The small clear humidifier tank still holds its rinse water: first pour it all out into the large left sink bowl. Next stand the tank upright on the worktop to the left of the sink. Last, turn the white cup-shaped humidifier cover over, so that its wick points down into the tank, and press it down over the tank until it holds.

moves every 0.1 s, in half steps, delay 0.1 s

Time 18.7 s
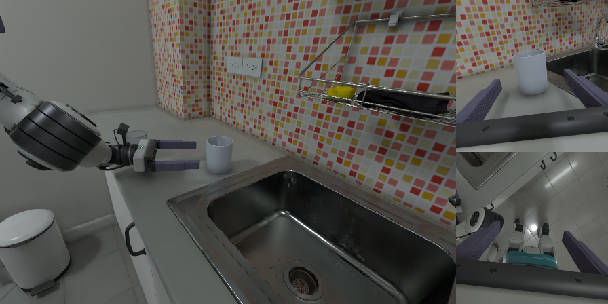C525 R448501289500600500486500401128e415447223 L484575399598504520520500402128e442534326

L553504515
L570504518500498500500
L576504519
L574504517
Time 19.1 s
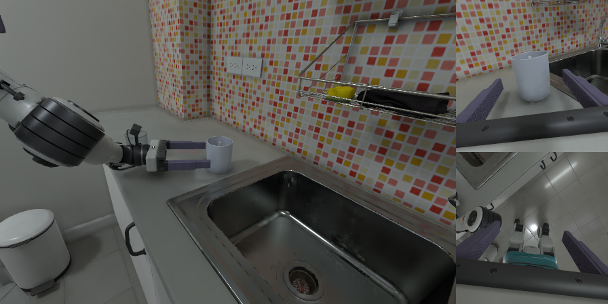C525 R448501289500600500486500401128e415447223 L494576402598504520520500402112e443532327

L566504516
L548504511
L529500507e507490510
L512500504
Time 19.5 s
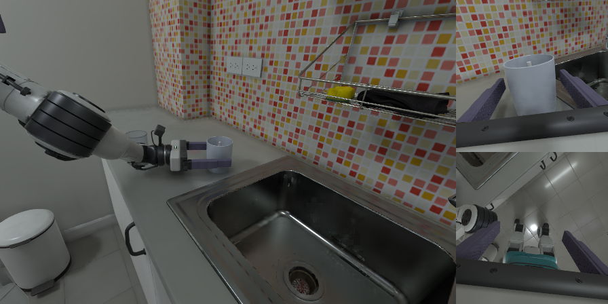C525 R448501289500600500486500401128e415447223 L508576405598504521521500402112e445530330

hold
hold
hold
L500500500500500500462
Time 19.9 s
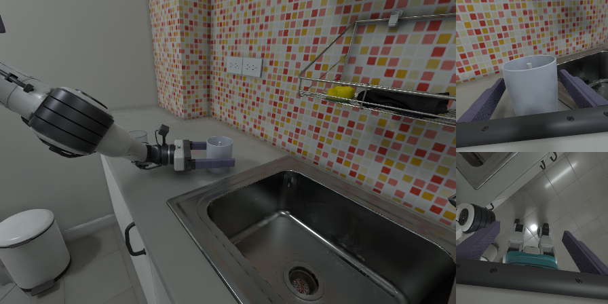C525 R448501289500600500486500401128e415447223 L510576405598504521521500402112e446529331

hold
hold
hold
hold
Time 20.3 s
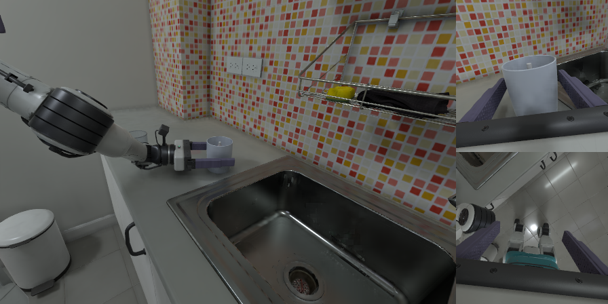C525 R448501289500600500486500401128e415447223 L510576405598504521521500402095e446529331

hold
L499494498
L497484499501500502493
L490462500512502504500
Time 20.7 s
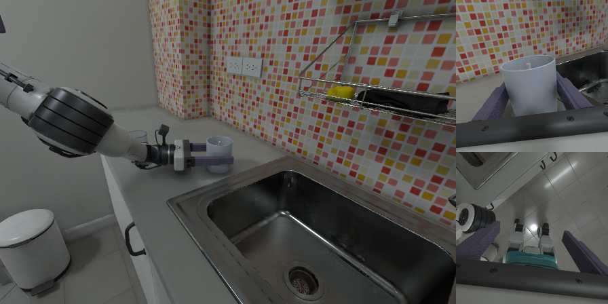C525 R448501289500600500486500401128e415447223 L510576405598504521521500402080e446529330

L477434501531504506500
L460416505551506507500
L446414510565508507500e491512487
L439422513575508507500e488528496
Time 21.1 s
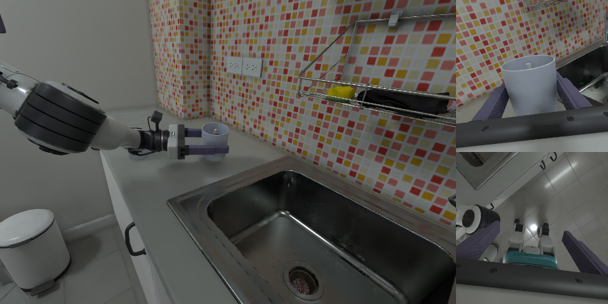C525 R448501289500600500486500401128e415447223 L506566406598505520519516403080e445527326

L434428516581506505500e482544502
L431436516584502503500e478554510
L427444518586500502500e476558518
L426450519585498500500e472560526
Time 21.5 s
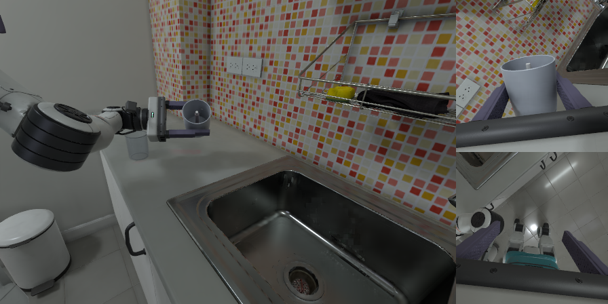C525 R448501289500600500486500401128e415448223 L490547409599499517512574434080e442535326

L424456520584494499500
L420466518585490498500e447578521
L418474514587488499500e427588518
L419482512585486500500e421578512
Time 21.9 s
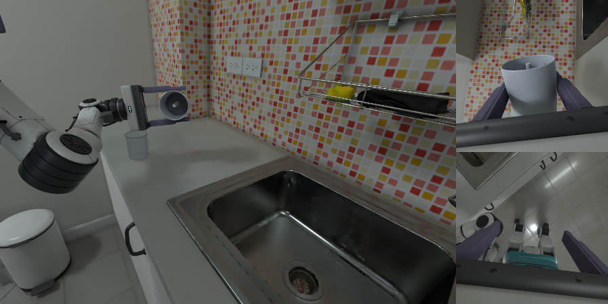C525 R448501289500600500486500401128e415447223 L473538413598489517512599493080e433550331

L421490508582482503500e432558507
L422502507582480507500e447542504
L427514506581478513500e453532503
L434526509577476518500e456526499
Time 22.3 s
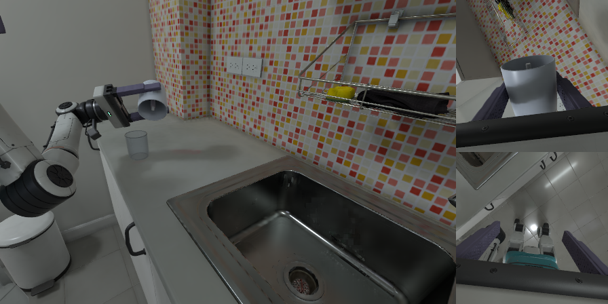C525 R448501289500600500486500401128e415448223 L455536415596481519506583555080e418564333

L442536510575476524500e458522495
L452544518572476531500e460520498
L460552527569476538500e465516502
L470550530558480536500e472512502
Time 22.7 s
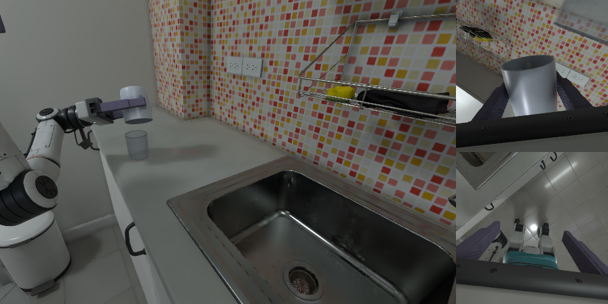C525 R448501289500600500486500401128e415447223 L442543417595485526481539590080e409569333

L479540526542486530500e481508503
L488524518525492519500
L497510509511496509500
L501502502
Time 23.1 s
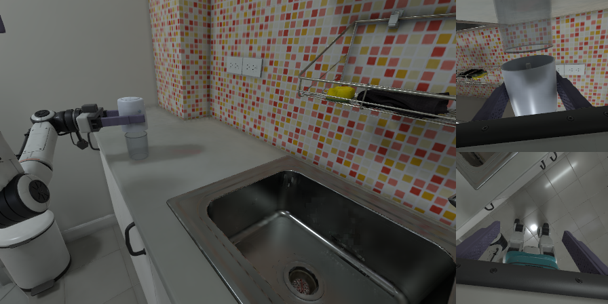C525 R448501289500600500486500401128e415447223 L437552423594496533467502594080e404571334

hold
hold
L500508500499500498490
L501520497
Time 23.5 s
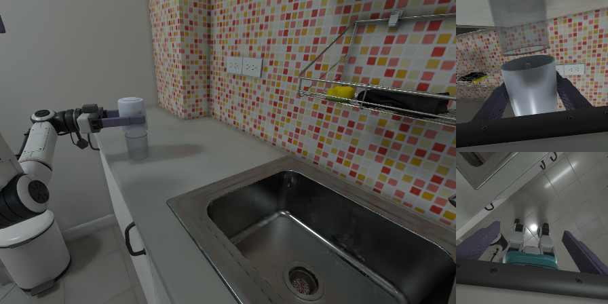C525 R448501289500600500486500401128e415447223 L437552423594496534466500594080e404571334

L501528497
L500536500
L500550500
L500560500e497500492
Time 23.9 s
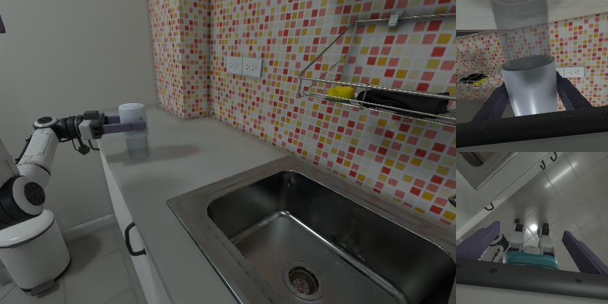C525 R448501289500600500486500401128e415447223 L437558423594495534466500594080e403571332

L500564500e498500494
L500562500e495500496
L500554500e493502497
L500542500e494502499
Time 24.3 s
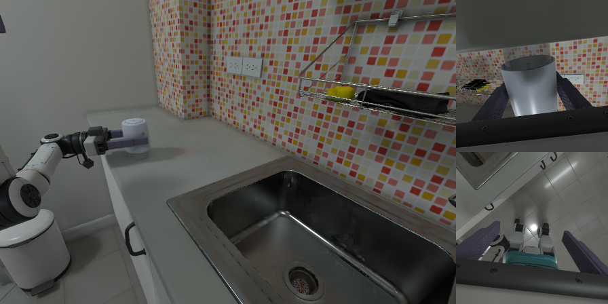C525 R448501289500600500486500401128e415447223 L437572423594495534466500594080e402571331

L500532500e496502501
L500526500
L500528500
L500534500
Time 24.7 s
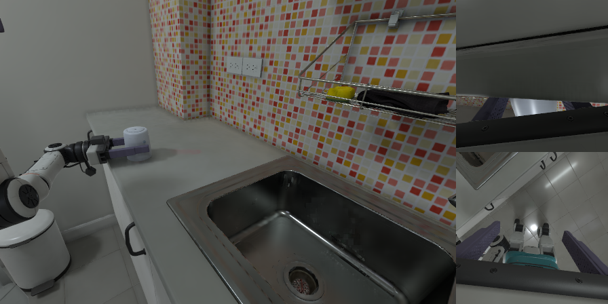C525 R448501289500600500486500401128e415447223 L437578423594495534466500594080e401572331

L500536500
L500536500
L500536500
L500528500496500505500
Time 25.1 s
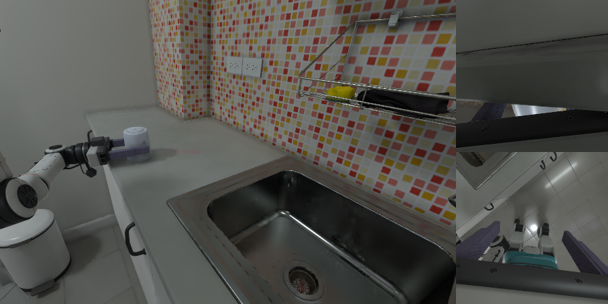C525 R448501288500600500486500401128e415447223 L437579423594494534466499594081e400572331

L500514500
L500504500
L500500500
hold
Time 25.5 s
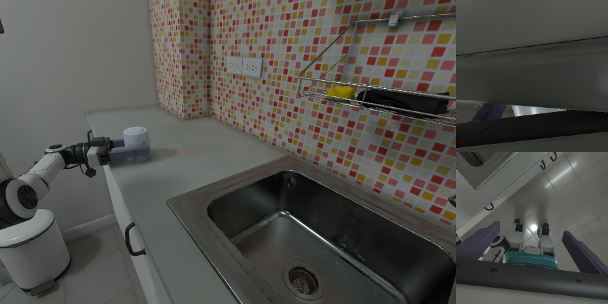C525 R448501289500600500486500401128e415448223 L437579423594495534466499594080e400572330

hold
hold
L500500500500500500534
hold
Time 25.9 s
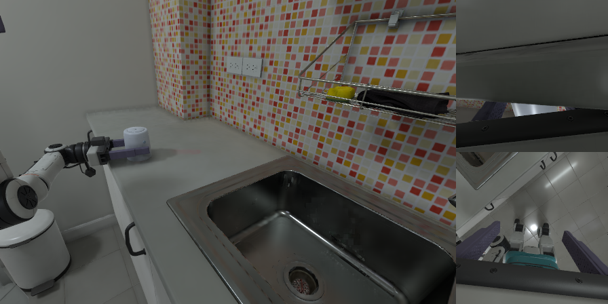C525 R448501289500600500486500401128e415447223 L437579423594496534466500594080e400572330

hold
L500498500
hold
hold
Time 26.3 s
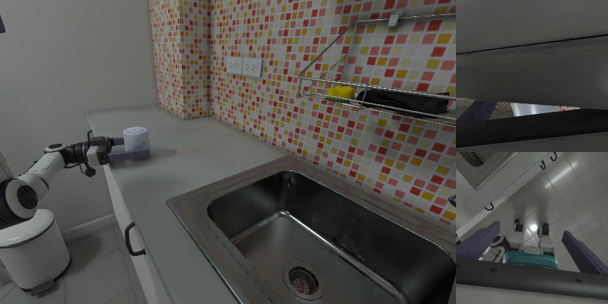C525 R448501289500600500486500401128e415447223 L437579423594496534466500594114e400572330

hold
hold
hold
L497498499
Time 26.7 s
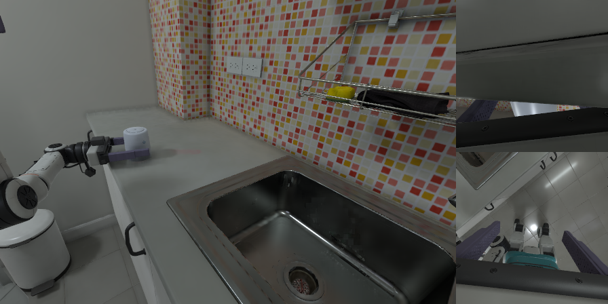C525 R448501289500600500486500401128e415447223 L437579423594496534466500594114e400572330

L494494499
L489480495
L480464492e506498498
L472438490e512498504
